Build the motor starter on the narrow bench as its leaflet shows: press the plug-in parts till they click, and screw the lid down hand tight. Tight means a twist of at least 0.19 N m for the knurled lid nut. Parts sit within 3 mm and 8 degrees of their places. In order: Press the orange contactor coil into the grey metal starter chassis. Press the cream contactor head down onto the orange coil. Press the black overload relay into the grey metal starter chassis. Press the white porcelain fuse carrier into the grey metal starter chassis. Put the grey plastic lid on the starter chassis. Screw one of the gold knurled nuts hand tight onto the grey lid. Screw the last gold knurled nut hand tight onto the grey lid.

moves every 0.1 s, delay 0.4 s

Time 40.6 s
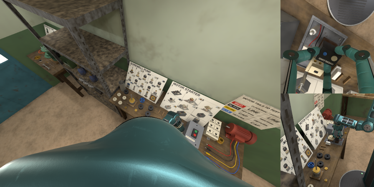C559 R571709285500600499416500554039t500473651i525514652m476514652e510646248

R501504500i473486486m527486486
R500503500i473486486m527486485
R500503500i473486486m527486485
R500503500501500500500i473486486m527486486
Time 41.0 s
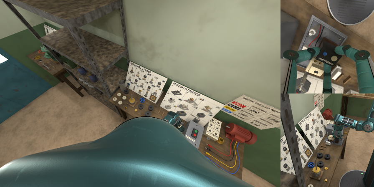C559 R571709285500600500416500555039t500473651i525514652m476514652e510646248

Ri473486486m527486486
Ri473486486m527486486
Ri473487486m527486486
Ri473487486m527486486
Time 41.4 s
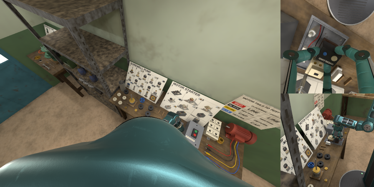C559 R571711285500600500416500555039t500473651i525514652m476514652e510646248

R500502501i473487486m527486486
R500504501i473487486m527486486
R500506501i473487486m527487486
R500508501i473487486m527487486
R500509501i473487486m527487486
R500511501i473487486m527487486
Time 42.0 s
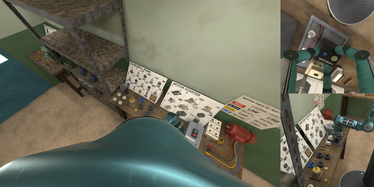C559 R571711285500600501416499555039t500473651i525514652m476514652e510646248

R500511501i473487486m527487486
Ri473487486m527487486
R500506501
R500502501
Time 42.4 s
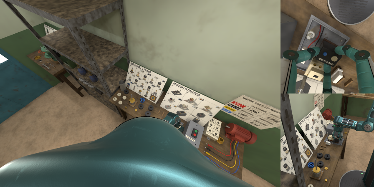C559 R572713286500600501416499555038t500473651i525514651m476514652e511646249

R500500501
R500498501
hold
R500498500
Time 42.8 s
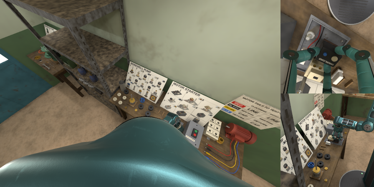C559 R572714286500600501416499555038t500473651i525514651m476514652e511646249

hold
hold
Rt500509497i486492495m514492494
R500497501t500499500i499500500m501500500
R500496500i501500500m499500500
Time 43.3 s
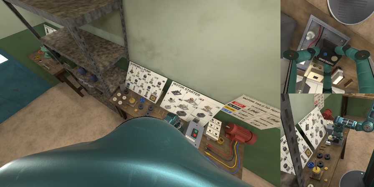C559 R571713285500600501416499555038t500473651i525514651m476514652e510646248

R500495500t500499500m499501500
R499493500t500499499i501500499m499501499
R499491501
R498482507499500498500t500499500
R497474515497499496500t500498501m498501500
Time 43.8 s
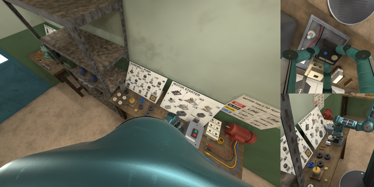C559 R571712286500600501416499555043t500471652i527516652m475515653e510646248

R494478532494499493500t500497501
R491489547492499490500i501501501m498501501
R490502551492500489500t500498501
R491512545493500490500
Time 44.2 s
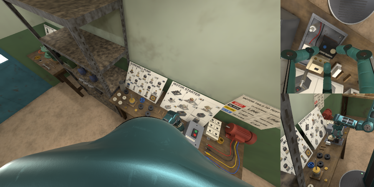C559 R571706288502600500416502555045t500470651i527516652m474515652e510646248

R495516528496500494500m499500500
R498515511499500498500
R500509501
hold
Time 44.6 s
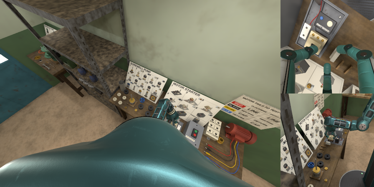C559 R568702304515598491417518553049t500467652i528516652m472516652e514644260

hold
hold
Rt500510500i505503500m495503500
Rt500507503
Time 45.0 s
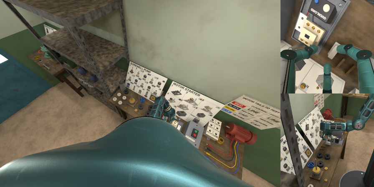C559 R567708311521597487418525552050t500467653i529517652m471517652e516642269

Rt500507502
Rt500509501
Rt500512499
Rt500513498
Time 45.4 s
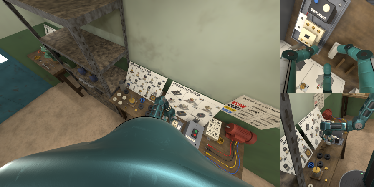C559 R567708311520597487418524552050t500472653i531518653m469518653e516642268

Rt500512497
hold
hold
hold
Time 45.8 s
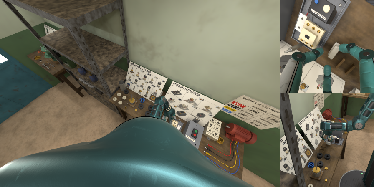C559 R567708311520597487418524552046t500483654i534519653m466519653e516642268

R500507500
R500513500
R500515500
R500513500
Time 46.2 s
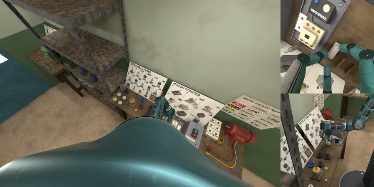C559 R567708311520597487418524552040t500493652i534519653m466520653e516642268

R500510500
R500507500
R500504500
R500502500
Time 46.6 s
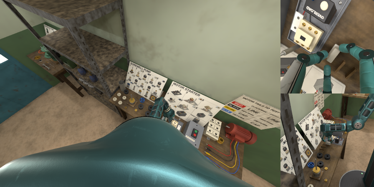C559 R567713311520597487418524552040t500493652i534519653m466520653e516641269

hold
R500501500
hold
hold
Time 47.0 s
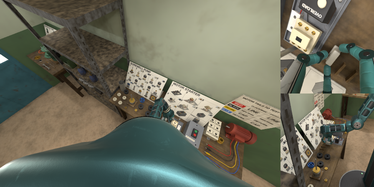C559 R567716311520597487418524552040t500493652i534519653m466520653e517641271

Rt500501501i497499500m503499500
Rt500503501i496497500m504497500
hold
Ri496497500m504497500
Ri496497500m504497500
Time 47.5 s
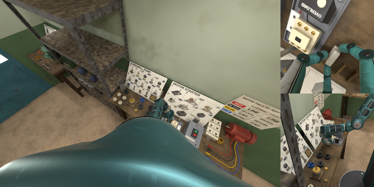C559 R567716311520597487418524552040t500493652i534519653m466520653e517641271

Ri499499500m505497500
Rt500504498i496498498m504498498
Rt500510494i487493495m512493495
Rt500516490i477487490m521488490
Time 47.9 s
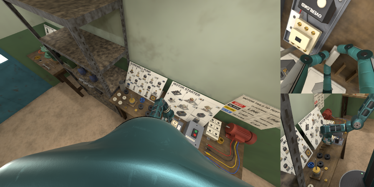C559 R567716311520597487418524552031t500496653i530517653m471517653e517641271

Rt500518487i472484486m527485486
R500499500t500516489
R500495500m526485487
R500489499t500515490
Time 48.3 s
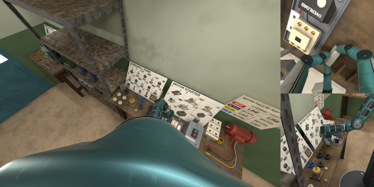C559 R567716311520597487418524552027t500499651i529516652m473516652e517641271

R502475498
R506463495500500501500
R519463484502500503500
R534471471503501505500
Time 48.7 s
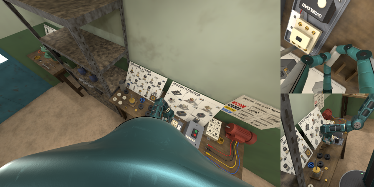C559 R567715311520597487418524552026t500501650i528516652m473515651e517641270

R545484463504501506500
R549497461504501506500
R541516467503500505500
R530531476502500503500
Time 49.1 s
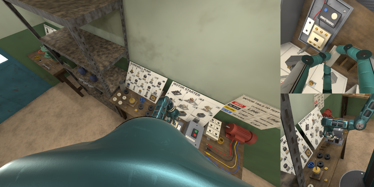C559 R571702308518598488418522553026t500501650i528516652m473515651e516643265

R515531488501500501500t500514490i472486486m526486487
R504523497i472486486m526486487
R500512501i472486486m527486487
Ri472486486m527486487
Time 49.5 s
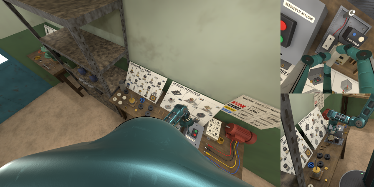C559 R590703292508600494417510554026t500501650i528516652m473515651e522643260

R500500500t500514491i472486487m527486487
Ri472486487m527486487
Ri472486486m527487487
R499501501499500498500i472486486m527487487
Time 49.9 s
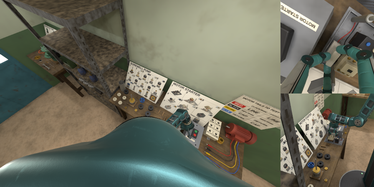C559 R593711289508600495417509555026t500501650i528516652m473515651e525642260

R499503501498499497500i472486486m527487487
R499504501i472486486m527487487
R500504500499500499500i472487486m527487487
R500504500i472487486m527487487
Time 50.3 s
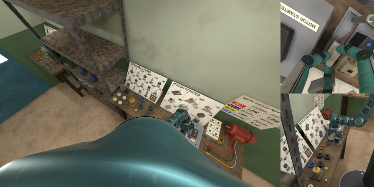C559 R593711289508600495417510555026t500501650i528516652m473515651e525642260

R500503500i472487486m527487487
R500502500i472487486m527487487
Ri472487486m527487487
Ri471487486m527487487
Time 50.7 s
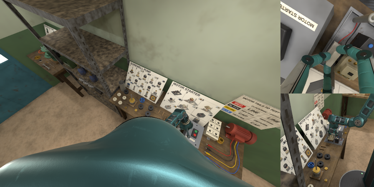C559 R593713290511599493417513554026t500501650i528516652m473515651e524642260

Ri471487486m527487487
Ri471487486m527487487
R500503500i471487486m527487487
R500506500i471487486m527487487
R500508500i471488486m527488487
R499508500i471488486m527488487
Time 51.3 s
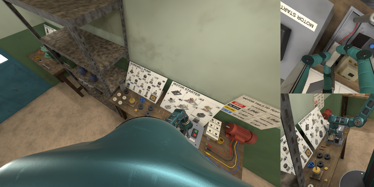C559 R593713290511599493417513554026t500501650i528516651m473515651e525642261

R499510500i471488487m527488487
R499511500t500513491i471488487m527488487
Ri471488487m528488487
R499507499i471488487m527488487
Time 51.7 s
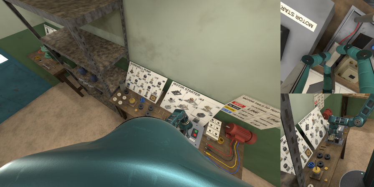C559 R594715290511599493417514554026t500501650i527516651m473515651e525642261

R499504499i471488487m527488488
R499501499i471489487m528488488
R499500499i471489486m527488487
R499498499i471488487m528488487
Ri471489487m528488487
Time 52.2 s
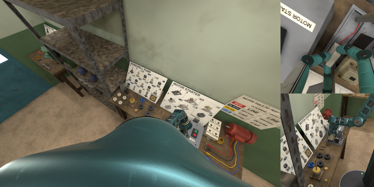C559 R594716290511599493417513554026t500501650i528516651m473515651e526642262

Ri471489486m528488486
Ri471489486m528488486
Ri471489486m528488486
Rt500500499i492498497m507497497
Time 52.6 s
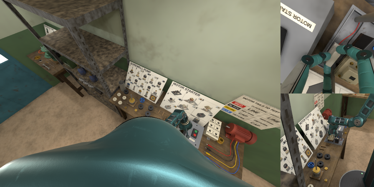C559 R593716289511599493417513554026t500501650i527516651m473516651e525642261

Rt500500499i508504500m493504500
Rt500501500m492505500
Ri508504499m492505500
Rt500501500i503502500
Ri499499500m499501500
Rm504498500
Ri497498501m508495500
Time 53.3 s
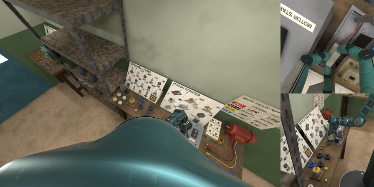C559 R593715289511599492417514554032t500500650i532518651m469518651e525642261

Ri498499500m508495500
R500500501
hold
Rm503498499
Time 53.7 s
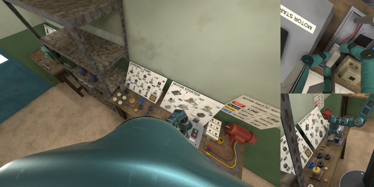C559 R593715289511599493417513554036t500500651i534520651m466520651e525642261

Rm502499498
Rm501499498
R501498499m500500498
R502495498m500500498
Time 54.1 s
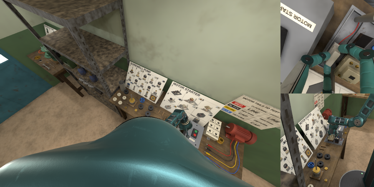C559 R593715290511599493417513554031t500500651i532518651m471517652e525642261

R501492499m499500501
R500487499m499500503
R502474499500499500500m502499502
R502477499i500500501m500500501
R501490500500499501500
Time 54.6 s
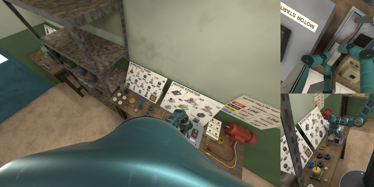C559 R594714289511599493417513554031t500501651i532518651m470517650e525642261

hold
R501500500500500500500
hold
hold
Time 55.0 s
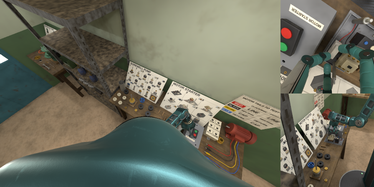C559 R594706289511599493416513553032t500501650i532519652m470517652e524643259

R500493500
R501483499500499500500
R512469491501491503500
R526458481501480506500
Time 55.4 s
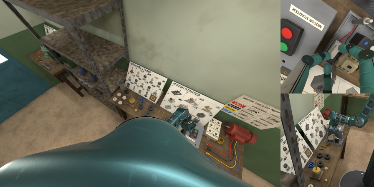C559 R594706289511599493416513553032t500501650i532518652m470517653e524643259

R538467474502471508500
R544488469503466508500
R535506475503474505500
R517516488501487502500
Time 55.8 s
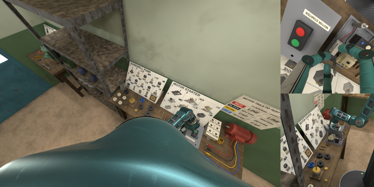C559 R596698287509599494413511548032t500501650i532518652m470517653e524643258

R503514498500496500500
R499506501
hold
hold
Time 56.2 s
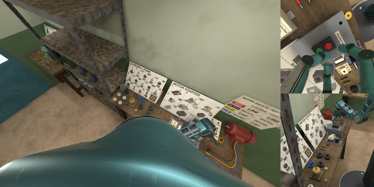C559 R613692276500600500400500507032t500501650i532518652m470517653e533641255

R500500499t500496501i494497501m506497501
Rt500476503i490494500m509495500
Rt500472502i495497500m503498500
Rt500471501i504502500m495503500
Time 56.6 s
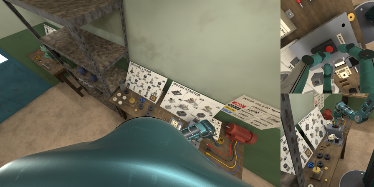C559 R613695276500600500400500505032t500501650i532518652m470517653e534640254

Rt500481500i507504500m492505500
Rt500490500
Rt500496499
hold
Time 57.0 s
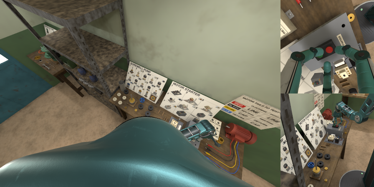C559 R613695276500600500400500505037t500477653i525515653m475514653e533641254

hold
R500505500
R499511500
R499514500
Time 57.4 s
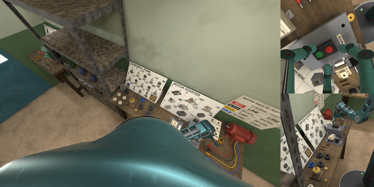C559 R613695276500600500400500505057t500463652i532518653m468519653e534641254

R499514500
R500511500
R500508500
R500505500
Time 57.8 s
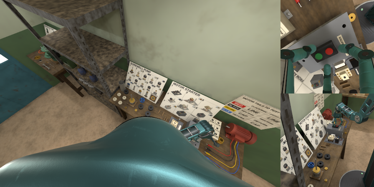C559 R613698276500600500400500505058t500463652i532518653m468519653e534641254

R500503500
hold
hold
Ri499499500m502499500
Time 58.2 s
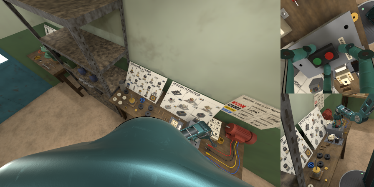C559 R613703276500600500400500505058t500463652i532518653m468519653e533641254

Rt500504501i495497500m505497500
hold
Rt500505500i495497500m505497499
Rt500506500i495497500m505497500
Rt500506500i495497500m502499500
Rt500502499i498499499m502499499
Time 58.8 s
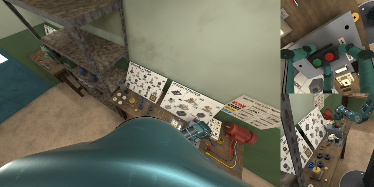C559 R613703276500600500400500505055t500464652i531518653m469518653e533641254

Rt500509496i487493494m513492494
Rt500517492i477487488m524486488
Rt500522491i473484485m528484485
Ri474485486
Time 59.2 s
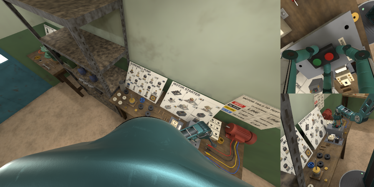C559 R613703276500600500400500505045t500469653i526515653m473516653e534641254

R500496500
R500491500
R499480500
R498467501
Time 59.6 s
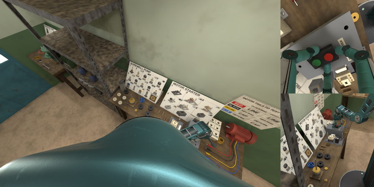C559 R613703276500600500400500505041t500471652i524514652m475515652e533641254

R493457503
R486451505500501500500i476487487
R476453509
R467458514500501501500
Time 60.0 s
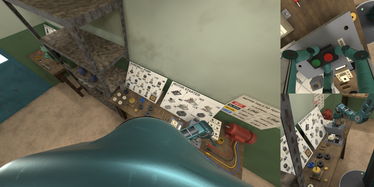C559 R612697276500600500400500505040t500471652i523513651m475515652e533641253

R458468517500501501500
R452479519
R451492520
R452503519500499501500
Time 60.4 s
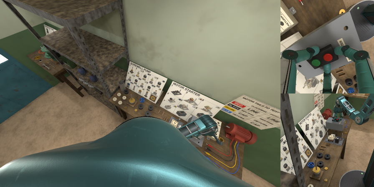C559 R605678279501600500400501506040t500471652i523513651m475515652e530642254

R466512513500498501500
R484517506
R496514502
R500506500t500521491i477487488m526483485
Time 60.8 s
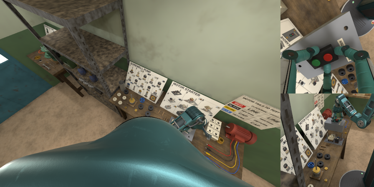C559 R585671287501600500400501507040t500471652i523513651m475515652e521644254

Ri477488488m526483485
Rm526483485
Ri477488488m526483485
R499507499501500499500i477488488m526483485
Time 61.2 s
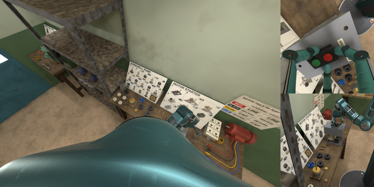C559 R578677289500600500400500505040t500471652i523513651m475515652e515645251

R498518497502500499500i477488488m526483485
R498527497502500499500i477488488m526483485
R499531499i477488488m526483485
R499530500i477488488m526483485
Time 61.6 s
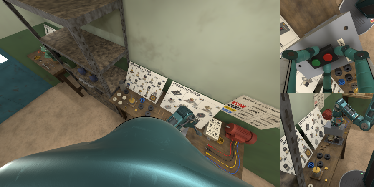C559 R579677289500600500400500505040t500471652i523513651m475515652e515645251

R500527500i477488488m526482485
R500521500i477488488m526482485
R500515499i477488488m526482485
R499510500i477488488m526482485
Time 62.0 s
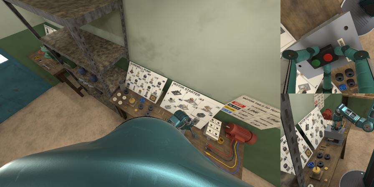C559 R578689289501600502400501505040t500471652i523513651m475515652e510646248

R499508500i477488488m526482485
R500507500i477488488m526482485
R500506500i477488488m526482485
R500505500i477488488m526482485
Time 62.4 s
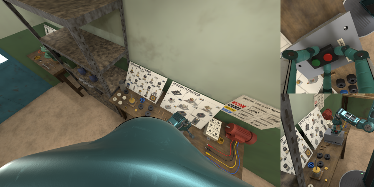C559 R578698288501600502400501505040t500471652i523513651m475515652e509646246

R500504500i477488488m525482485
R500502500i477488488m525482485
R500500500i477488488m525481485
R500500500i477488488m525481485
